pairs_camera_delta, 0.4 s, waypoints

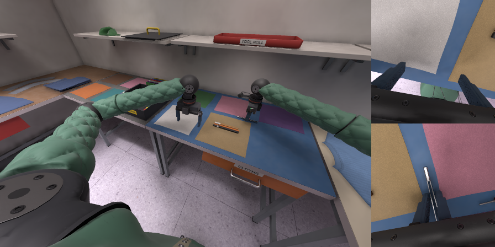R 392 -34 786, 0 75 66, 48 -57 66, 15. L 16 -11 678, 0 76 65, 91 26 -31, 110. Base. Camera 1267, 0 -75 -66

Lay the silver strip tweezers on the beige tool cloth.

R: position x=+0 y=-5 z=-5 rotation rx=+0.1 ry=+0.0 rz=+0.0 grip=-15 | L: rotation rx=+0.1 ry=+0.0 rz=+0.0 | base forward=+0 left=+0 turn_left=+0.0
